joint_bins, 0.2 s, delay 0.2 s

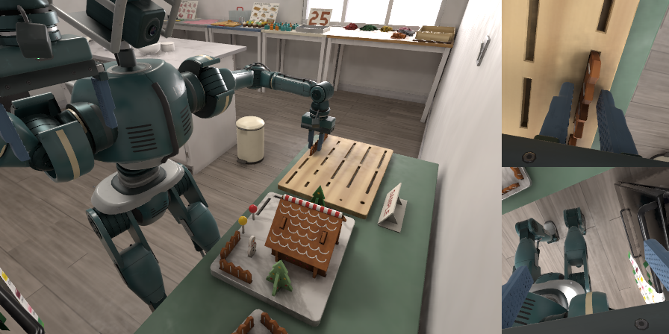R joints 157 55 -106 112 -39 112 -118, 270 -239 392, 0 0 -100, 0 -100 0, 110. L joints 121 109 -123 111 80 -91 -78, 283 521 39, 0 0 -100, -99 -13 0, 24. Torso joints 364. Base. Camera 700 -355 573, -54 64 -55, 77 64 -1

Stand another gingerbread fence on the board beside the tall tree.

128 128 128 128 128 128 128 255 128 128 128 128 128 128 128 3 128 128 128 128
